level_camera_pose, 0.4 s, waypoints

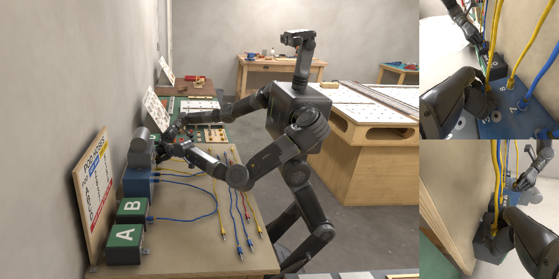R -265 754 1480, -81 55 -21, 21 -6 -98, 0, tips 24 43 104, 19 52 106, 6 45 62, -10 43 57, -22 41 51. L -240 687 1176, -83 56 -1, 0 -1 -100, 1, tips 24 -37 104, 20 -61 107, 6 -45 62, -10 -43 56, -22 -42 51. Base. Camera 784, 2 43 90, 100 -5 0
R434689620419555479521494402000t500500500i500500500m500500500r500500500l500500500 L440672544417556499500499400001t500500500i500500500m500500500r500500500l500500500 B500500500

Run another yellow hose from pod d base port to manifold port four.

R434689620419555479521494403017t492480505i497518502m500499514r500498506l500498507 L440672544417555499501498400007t500505501i499496499l501500500
